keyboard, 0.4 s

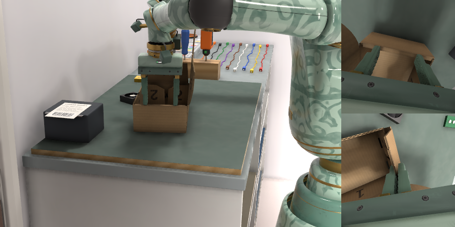R -12 338 1460, 3 92 40, 7 -40 91, 3. L -24 376 1254, 0 100 0, -100 0 6, 68. Base. Camera 478, 0 31 95, 100 -1 0

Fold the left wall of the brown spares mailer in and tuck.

R> a2 f3 s8 k2 z37
